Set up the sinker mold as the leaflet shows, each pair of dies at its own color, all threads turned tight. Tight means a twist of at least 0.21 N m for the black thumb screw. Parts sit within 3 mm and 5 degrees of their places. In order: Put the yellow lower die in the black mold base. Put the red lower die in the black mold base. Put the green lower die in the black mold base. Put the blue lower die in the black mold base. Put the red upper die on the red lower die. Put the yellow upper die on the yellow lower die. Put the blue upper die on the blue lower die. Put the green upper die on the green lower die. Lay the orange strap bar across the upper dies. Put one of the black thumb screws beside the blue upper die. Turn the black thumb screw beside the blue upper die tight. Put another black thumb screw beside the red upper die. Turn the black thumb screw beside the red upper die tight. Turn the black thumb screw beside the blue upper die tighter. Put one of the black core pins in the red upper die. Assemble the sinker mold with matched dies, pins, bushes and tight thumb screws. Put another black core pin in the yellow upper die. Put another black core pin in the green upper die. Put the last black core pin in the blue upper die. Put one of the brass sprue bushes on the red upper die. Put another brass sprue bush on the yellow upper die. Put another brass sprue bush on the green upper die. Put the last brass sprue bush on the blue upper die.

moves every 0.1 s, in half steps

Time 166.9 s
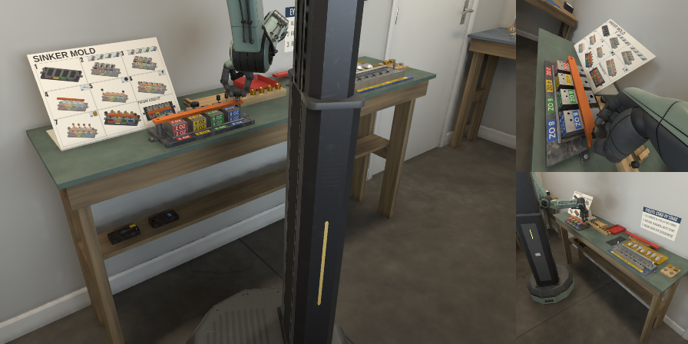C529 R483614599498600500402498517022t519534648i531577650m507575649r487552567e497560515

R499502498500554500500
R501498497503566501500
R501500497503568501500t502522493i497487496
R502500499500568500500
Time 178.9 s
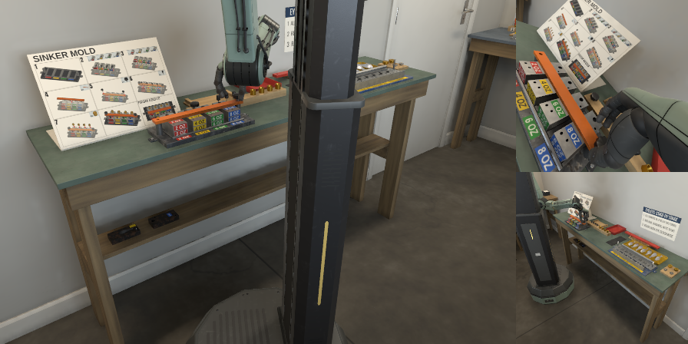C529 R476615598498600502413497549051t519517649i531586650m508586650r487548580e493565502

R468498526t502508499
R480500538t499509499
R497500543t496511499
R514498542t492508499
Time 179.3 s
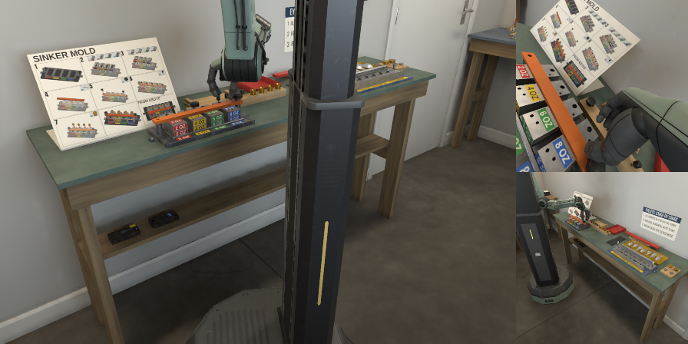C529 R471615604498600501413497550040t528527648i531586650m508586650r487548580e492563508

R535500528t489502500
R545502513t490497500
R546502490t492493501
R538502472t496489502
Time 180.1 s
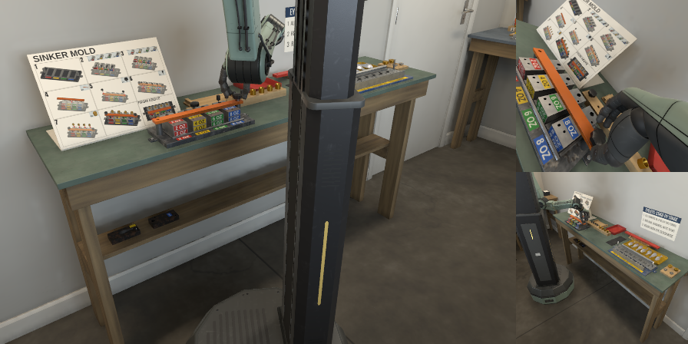C529 R481615600497600502413497549044t515523649i531586650m508586650r487548580e494564504

R500494489t503502500
Rt502503500
R502500499
hold
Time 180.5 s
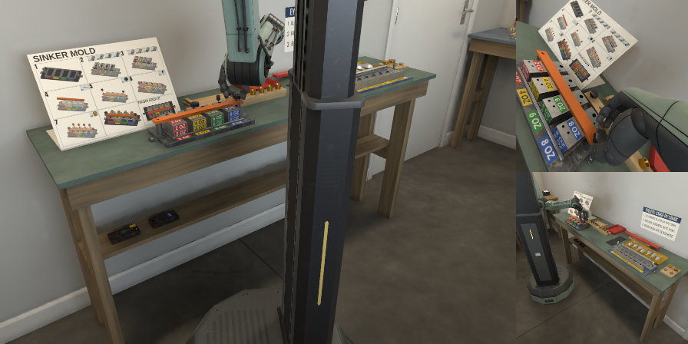C529 R481614598497600502413497549043t519525649i531586650m508586650r487548580e494565502

R500498500t500499500i500502500m500502500
R500480500t500496500i500505500m500505500
R494466501t500495500i500506500m500506500
R466476507500504500500
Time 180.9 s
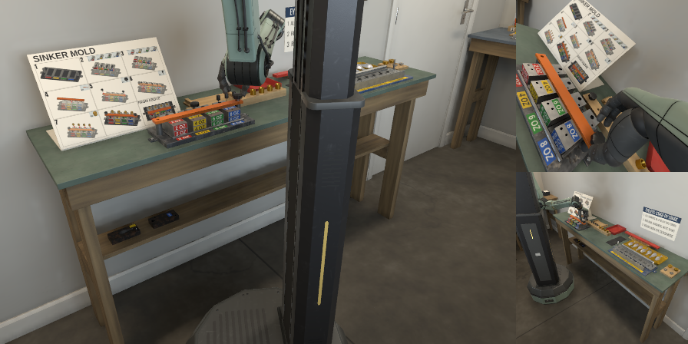C529 R481611598498600502413497549048t519523649i531590650m508589650r487548580e494565503

R435496512500508500500
R419514515500510500500
R417522515500510500500
R417524515500512500500
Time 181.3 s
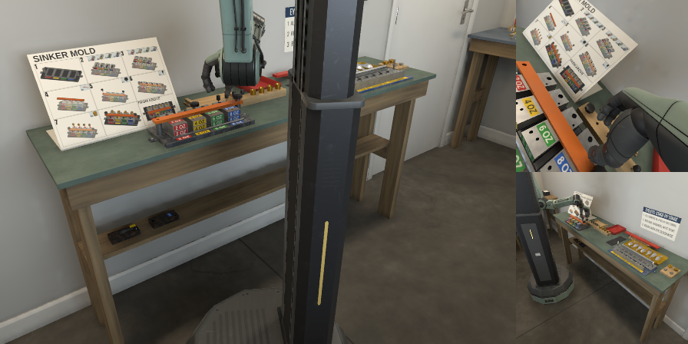C529 R464612601498600501417498555053t519520649i531593650m509593650r487548580e489565502

R419524515501512502500
R431520511503510501500
R445516509503508501500
R461510506
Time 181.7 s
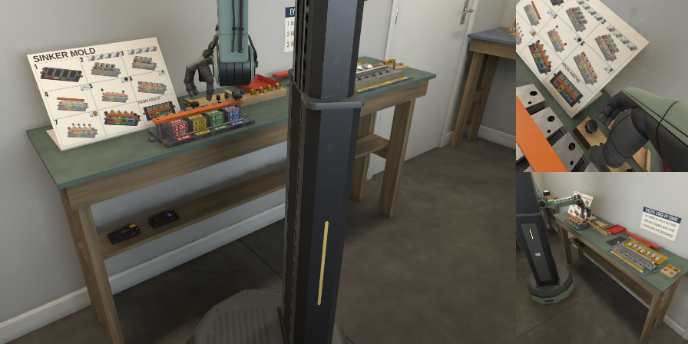C529 R450616603498600501421498561053t519520649i531593650m508593650r487548580e485565503

R477506504501502502500
R488502503
R494502501
hold
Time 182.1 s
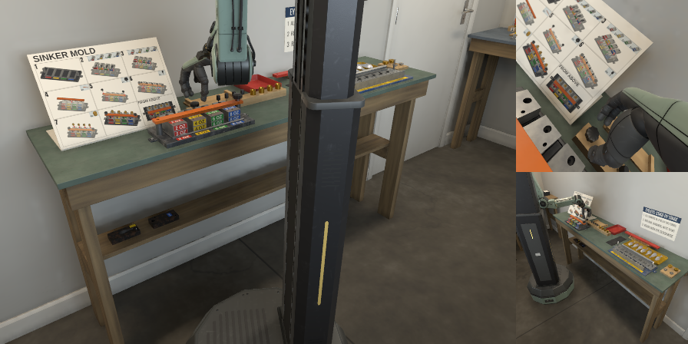C529 R445618604498600502422497562053t519520649i531593650m508593650r487548580e484565503

hold
hold
hold
hold
R494514501t500506500i500496500m500496500
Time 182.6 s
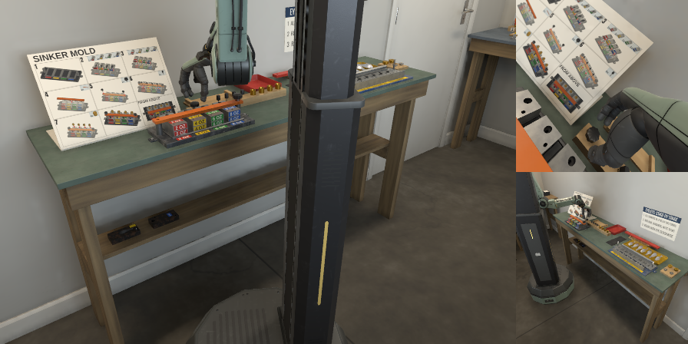C529 R445618604497600502422497562053t519520649i531593650m508593650r487548580e484565503

R489530500t500510500i500493500m500493500
R492534501t500512500i500490500m500490500
R498530501t500512500i500489500m500489500
R500516500t500505500i500489500m500489500
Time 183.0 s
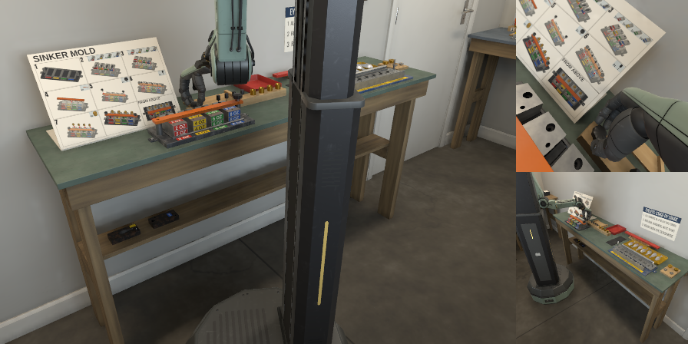C529 R443625604498600501422497562028t519534649i531581650m508581650r487548580e484564504

R502504499t500504500i500494500m500495500
Rt501506498i500497499m500498499
Rt502520494i499493497m499494497r500501497
Rt503530489i498487495m499488494r500500496
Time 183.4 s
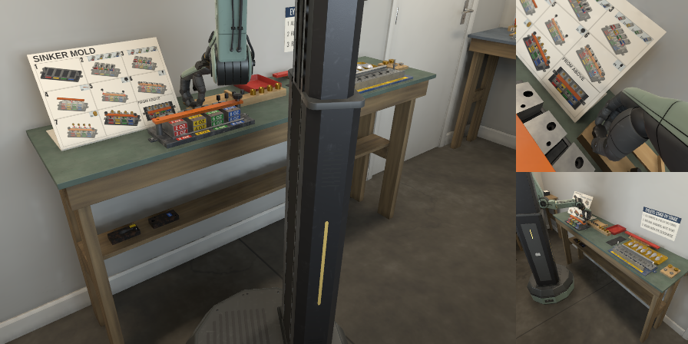C529 R444625604497600502422497562023t519536648i531579650m508579650r487549578e484564503

Rt503527491m499488495
Rt503527490i498485495m499486494r500500497
R500496500t503529489i498484495r500500497
R500476500t503528490r500500497
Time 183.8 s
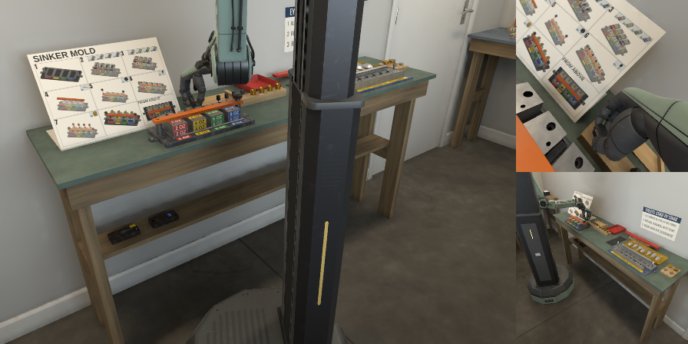C529 R444624604497600502422497562021t520538648i532577649m507578649r487549574e484564503

R501454497i497485496r500501497
R510440484r500501497
R519436465t502526490i497486496m501487495r500501497
R506454436500490500500t502525491i497487496r500501497
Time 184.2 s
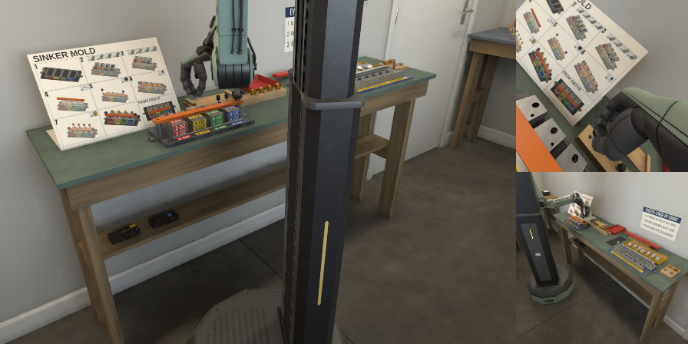C529 R446613601497600502422497562021t520537648i531577650m507578649r487549571e485566499

R486478414499480498500t502524492m501488496
R467486407497474499500t502523492i498488496r500501498
R455486409498470501500t502522493m500488496r500502499
R449486411498468501500
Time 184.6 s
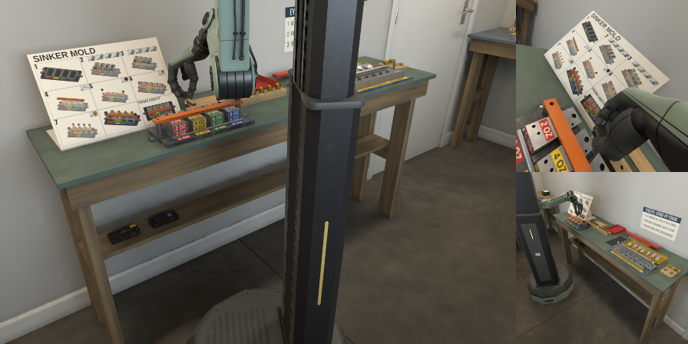C529 R438608579498600502410497544022t519537648i532577650m508578650r487551568e486568487

R448486414498468501500t502521493i497489497m500489496
R446486415498468501500
R447488416498468501500t501520494
R456498432498474501500i498489497
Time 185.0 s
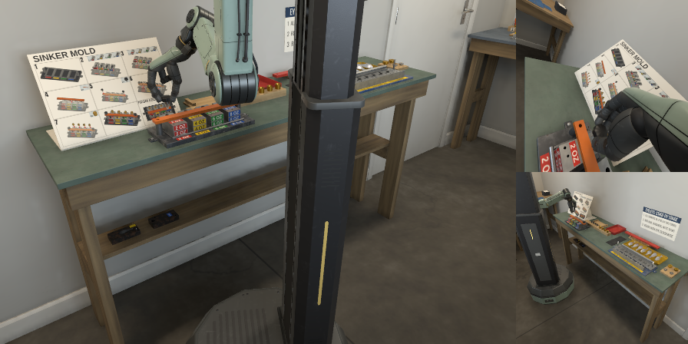C529 R427605560498600502403497522022t519537648i531577650m508578650r487552568e487568480

R470510452498482501500
R484518474498490501500
R494518492
R499512498
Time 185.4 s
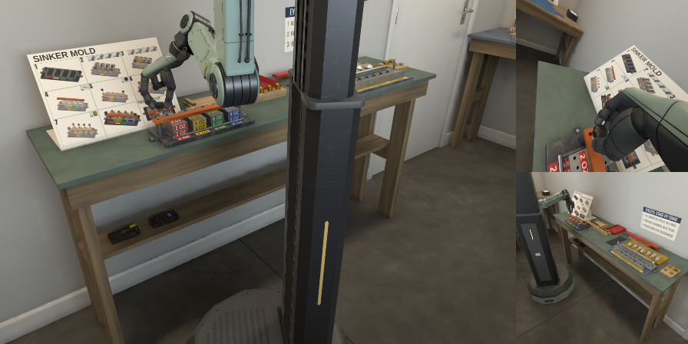C529 R424608556498600501401497516022t519537648i531577650m508578650r487552568e487569477

R500506500
hold
R500500500
Rt501519494i498490497m500490496
hold
R500500500
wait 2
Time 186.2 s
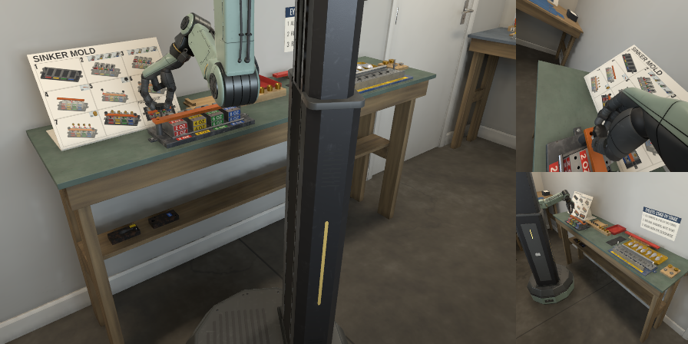C529 R424609556497600501401497516022t519537648i532577650m508578650r487552568e487569477

R490504498
R483506497
R486508498
R493510499
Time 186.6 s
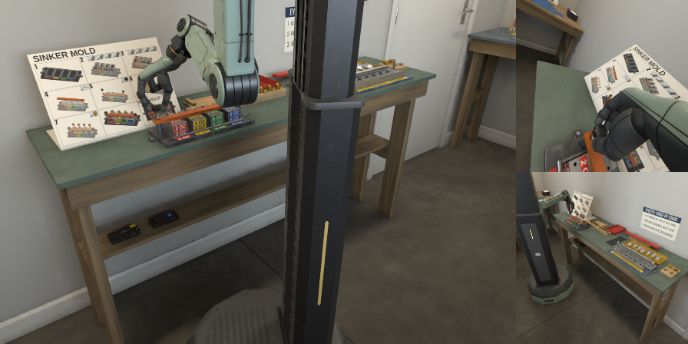C529 R421611555497600501401497516022t519537648i532577650m508578650r487552568e487569477

R497510499
R500508500
R500504500
R500502500
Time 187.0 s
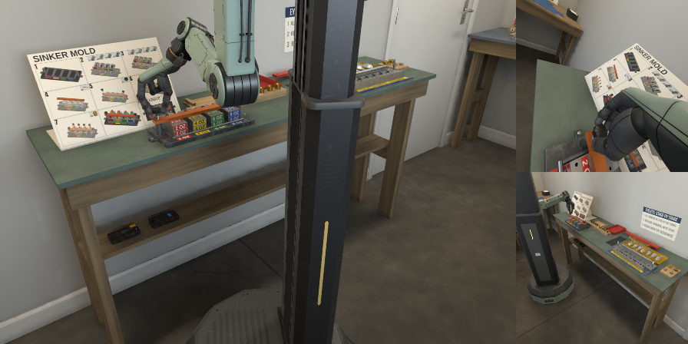C529 R421612555497600501401497516022t519537648i532577650m508578650r487552568e487569477

hold
hold
R501504497
R501506497
R501508497
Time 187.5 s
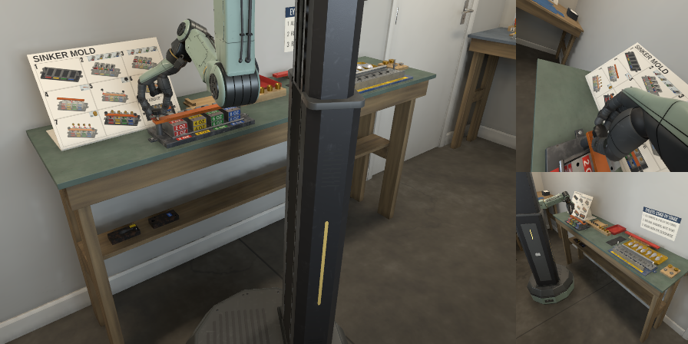C529 R421613555497600501401497516022t519537648i532577650m508578650r487552568e487569476

R500508500500504500500
R500506500500528500500
R500500500500554500500
R500498500500560500500t501521494i497489497
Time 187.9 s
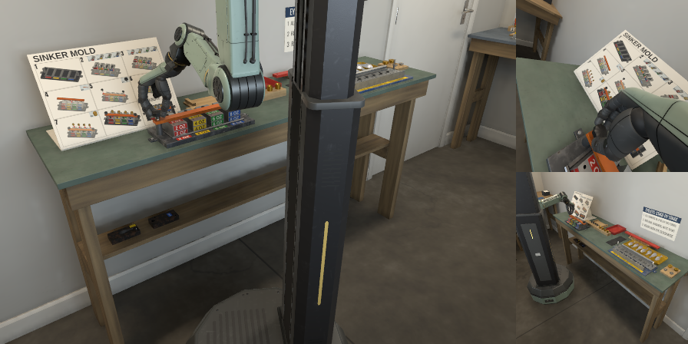C529 R421614554498600501409498542022t519536648i532577650m508578649r487552568e490569471

R501500502503556501500
R501498502503554501500
R501498502502552499500
R501500502500550500500
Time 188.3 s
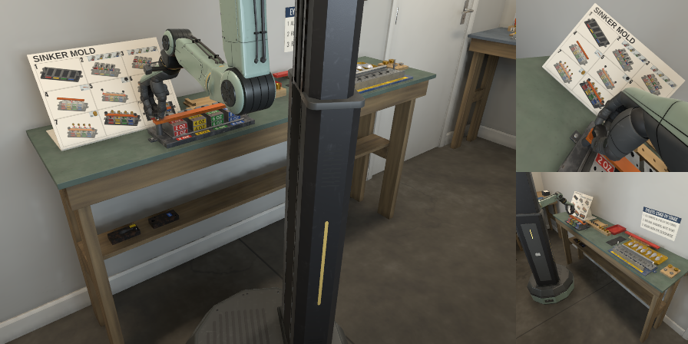C529 R421614554498600502434497575022t520536649i531577650m508578649r487552568e495568465

R502500504500532500500t501519494i498490497
R502498504502512499500
hold
Rt500518494m500492497
Rt500516495i498492497m500493497
Rt500507498i499497499m500497499
Rt500500501i500501500m500501500
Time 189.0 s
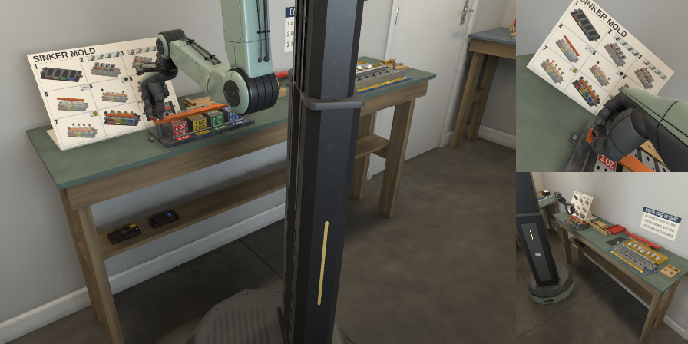C529 R421614554498600503442497581023t520535649i531577650m508578649r487552568e497568464

Rt500499500
Ri500501500m500501500
R500502500t500500499i500501500m500501500
Rt500499500i500502500m500503500
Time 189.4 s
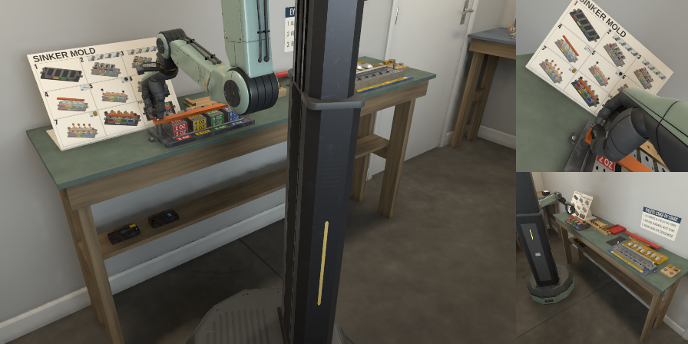C529 R421614555498600503442497581027t520533649i532579650m508579649r487552568e496568464

Rt499494500i499506500m500506500r500499502
Rt499491500i499507500m500508500r500497507
Rt499493500r500497508
Rt500497500m500502501r500498508
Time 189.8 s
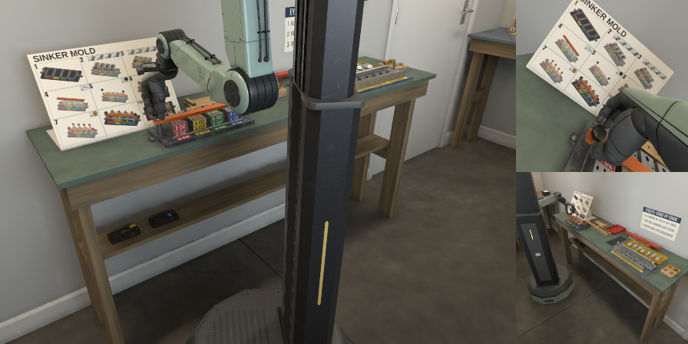C529 R421614555498600503442497581040t519526649i531585650m508586649r487550572e496568464

Rr500499505
Rt500501500r500500503
R496498506r500500502
R491498513
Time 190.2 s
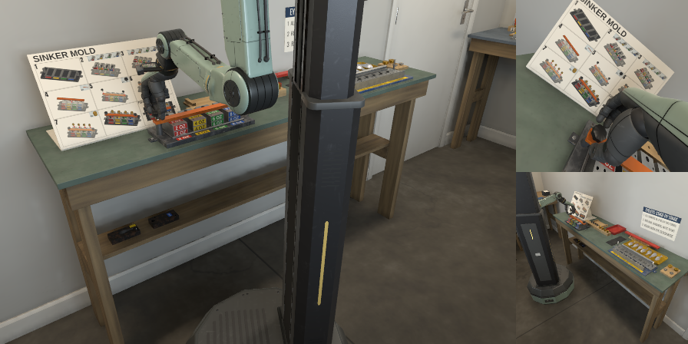C529 R421614555498600503442497581042t519525649i531587650m508586650r487549579e496568465

R478498510498498501500
R468500501500496500500
R464498507500496500500
R463498521500496500500t502506499
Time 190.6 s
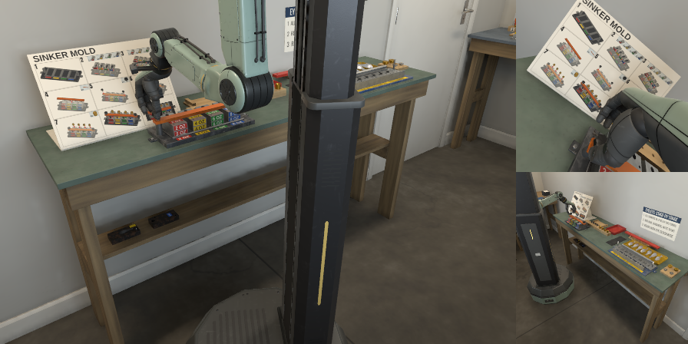C529 R415614556499600502440498580049t519519649i531587650m508586650r487549580e493568469

R474498534501496502500t501509499
R489500544501496502500t499512498
R508500542t495511498
R526500532502496499500t491507499
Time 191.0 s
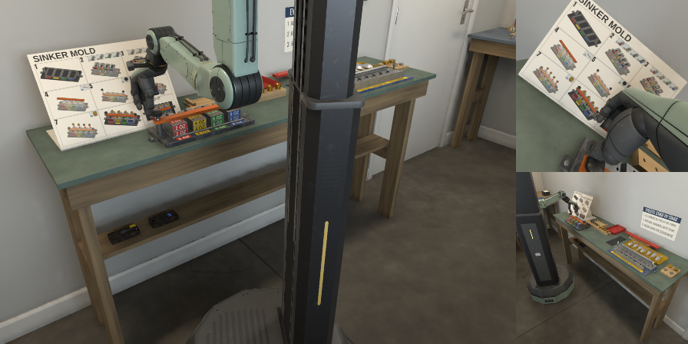C529 R412614564498600502438497579038t526530648i531587650m508586650r487549580e488569475

R537502514502494499500t491501500
R541502495500494500500t493498501
R534500478500494500500t496496501
R524500465t499493501
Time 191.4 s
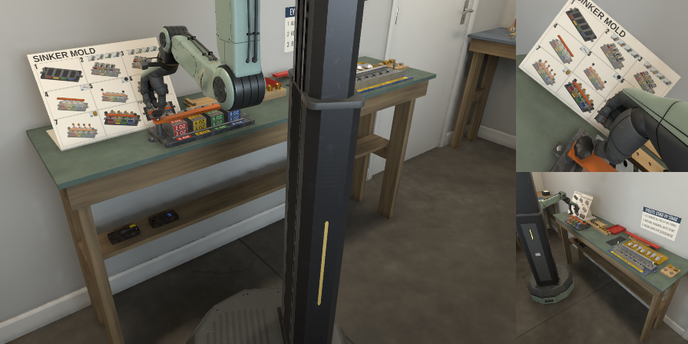C529 R420614564498600502435497576035t515533648i531587650m508586650r487549580e490569471

R509502461500496500500t501492501
R492502462500496500500t503494501
R476500471500496500500t505495501
R467500484500496500500t507498500
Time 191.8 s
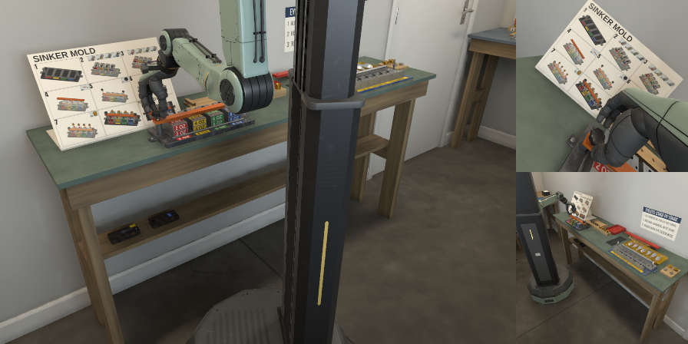C529 R420614557498600502433497574044t514524649i531587650m508586650r487549580e494568467

R462500504500496500500t505500500
R462500517500496500500t505504500
R470500531500496500500t503507500
R483500540501496502500t500510499
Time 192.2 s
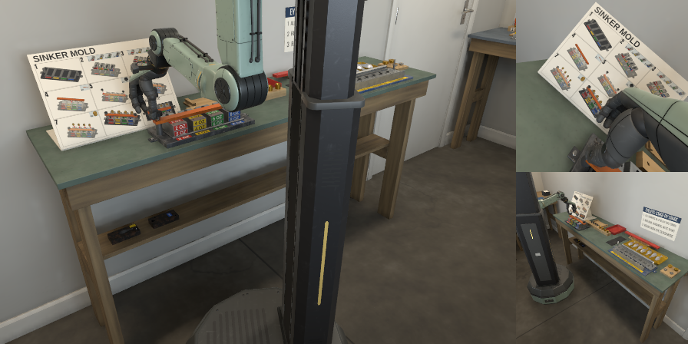C529 R412614558499600502430498572050t525517649i531587650m508586650r487549580e490569472

R504498542501496502500t496511499
R521498537500496500500t492509499
R536502521500496500500t490503499
R543504503500494500500t490498500
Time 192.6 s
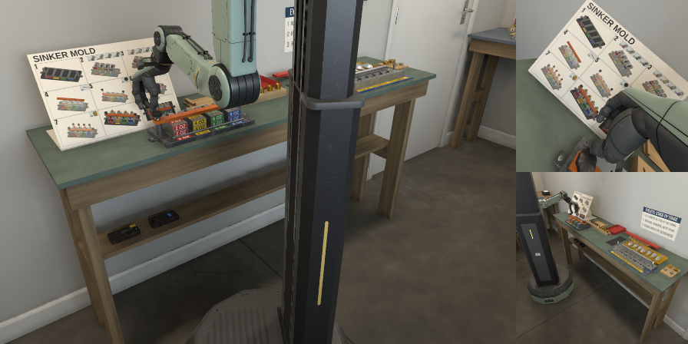C529 R414614565498600502429497570034t523534647i531587650m508586650r487549580e488569475

R540502482t492494501
R531502466502496499500t495491501
R513502461502494499500t499490502
R497502460t502491501
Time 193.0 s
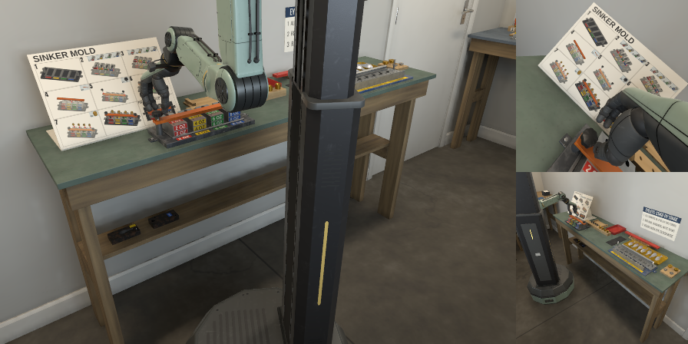C529 R420614560498600503426497567039t513529648i531587650m508586650r487549580e492568469

R482502469497496499500t505493501
R469502481498496501500t507497501
R463502497500496500500t505500500
R462500513500496500500t505504500
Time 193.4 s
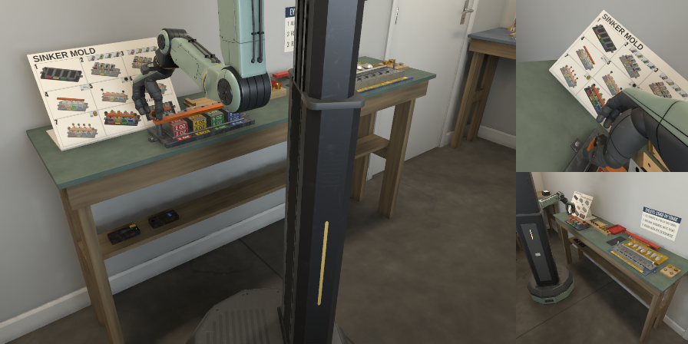C529 R416615555498600502424497565049t517518649i531587650m508586650r487549580e492568469

R469498529500496500500t502506500
R480498539501496502500t500510499
R499500542501496502500t496512499
R517500538500496500500t492510499
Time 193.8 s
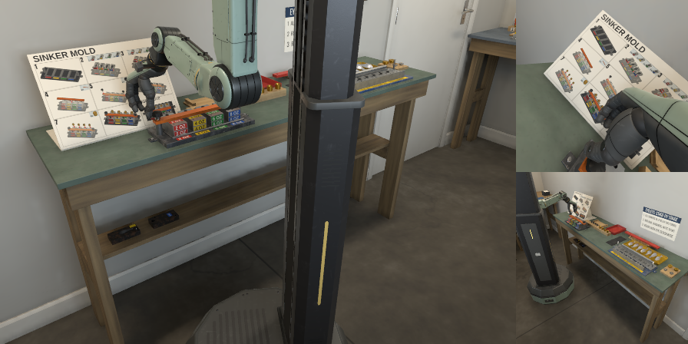C529 R410614561497600502423497563041t529526649i531587650m508586650r487549580e488569476

R535502524500494500500t489504499
R543502507t489498500
R542502486500494500500t491494501
R535502471t495491501
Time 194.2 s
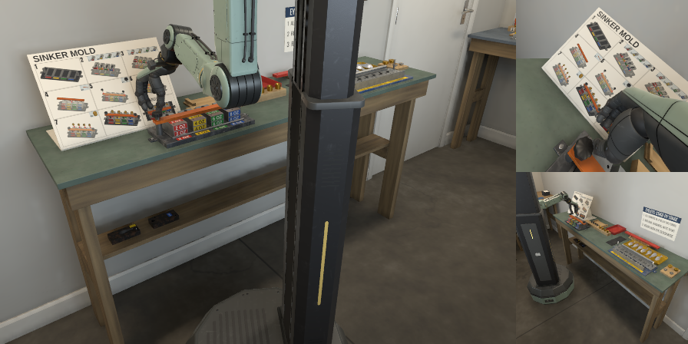C529 R417614564497600502420497560033t516535647i531587650m508586650r487549580e488569474

R520504462501496497500t499490501
R502502460500496500500t502490501
R484502465500496500500t505493501
R472502477500496500500t507496501
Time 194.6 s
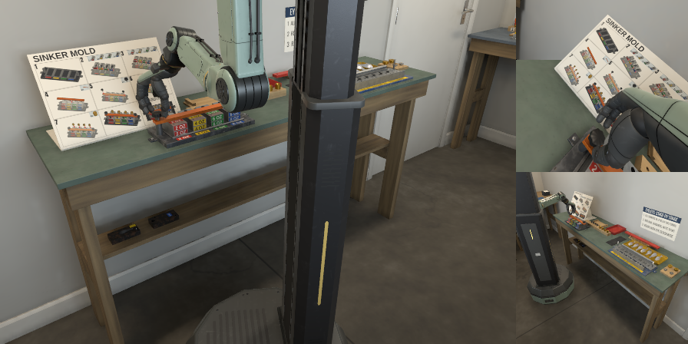C529 R419615557497600502419497558045t512523648i531587650m508586650r487549580e492568468

R464500494500496500500t506500501
R460500509500496500500t505503500
R467500524500496500500t504508500
R477500537500496500500t501511499
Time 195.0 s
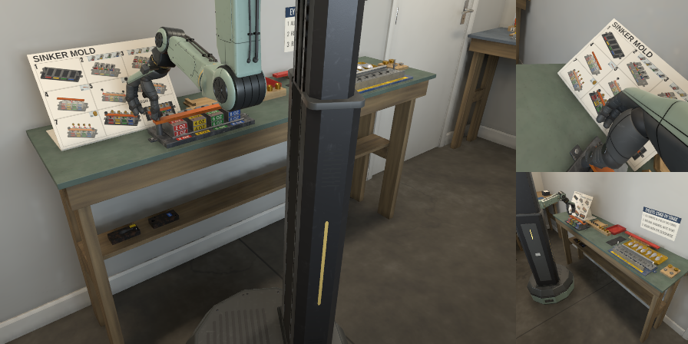C529 R411615556498600502417497555052t524516649i531587650m508586650r487549580e489569473

R497500541500496500500t497513499
R514500540501496502500t493511499
R530500528501494502500t490504500
R542502512500494500500t490499500
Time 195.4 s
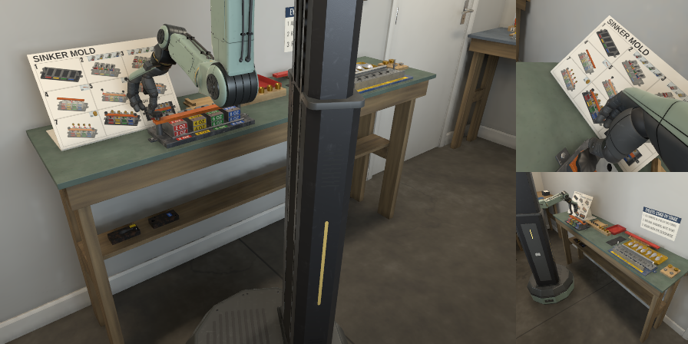C529 R412614563497600502415497553033t524534648i531587650m508586650r487549580e486569478

R544502491500496500500t492494500
R539504474500496500500t495491501
R523504463499494498500t499489501
R508504459499494498500t502489502
